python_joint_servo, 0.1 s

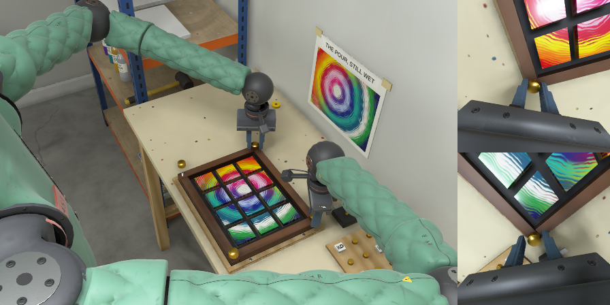R joints 82 31 -107 101 -101 70 -74, 728 -47 46, -1 0 -100, 54 84 0, 35. L joints 70 50 -90 102 73 -77 -69, 748 261 47, 0 0 -100, -83 55 0, 24. Torso joints 781. Base. Camera 144 -589 1029, 37 61 -70, 85 -52 -1
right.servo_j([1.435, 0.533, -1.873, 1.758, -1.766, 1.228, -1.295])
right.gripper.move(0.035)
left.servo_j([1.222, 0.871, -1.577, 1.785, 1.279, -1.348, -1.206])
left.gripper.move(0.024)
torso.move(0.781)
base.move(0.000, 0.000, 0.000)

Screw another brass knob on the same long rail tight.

right.servo_j([1.455, 0.526, -1.897, 1.757, -1.753, 1.214, -1.769])
left.servo_j([1.253, 0.869, -1.619, 1.784, 1.295, -1.328, -1.676])
left.gripper.move(0.000)
